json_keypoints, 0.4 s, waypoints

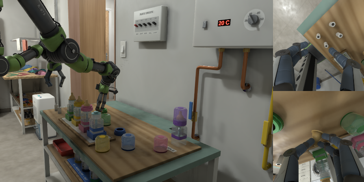R 540 67 72, -31 -6 -95, -25 -96 14, 12, tips 0 -19 145, 12 17 146, -12 3 146. L 379 348 183, 0 0 -100, 69 -72 0, 55, tips 0 37 145, 12 -36 146, -12 -36 147. Base. Camera 11 -1039 400, 57 80 -18, 81 -58 2
{"right": {"points": [577.2, 74.7, 186.1, 543.6, 82.7, 70.0, 535.6, 51.9, 74.7], "thumb": [0.0, -19.1, 144.6], "index": [11.5, 17.1, 146.4], "middle": [-11.5, 3.3, 145.7]}, "left": {"points": [379.4, 347.7, 303.3, 405.1, 320.4, 183.3, 353.0, 374.7, 183.4], "thumb": [0.0, 36.7, 145.2], "index": [11.5, -35.6, 146.2], "middle": [-11.5, -35.7, 146.7]}, "base": [0.0, 0.0, 0.000]}

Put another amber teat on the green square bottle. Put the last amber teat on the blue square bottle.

{"right": {"points": [598.3, 37.8, 170.0, 550.9, 77.0, 66.0, 533.6, 55.0, 69.4], "thumb": [0.0, -17.2, 144.2], "index": [11.5, 16.0, 145.4], "middle": [-11.5, 0.4, 144.9]}, "left": {"points": [379.3, 347.5, 303.4, 405.1, 320.1, 183.4, 352.7, 374.7, 183.5], "thumb": [0.0, 37.0, 145.2], "index": [11.5, -35.9, 146.3]}}
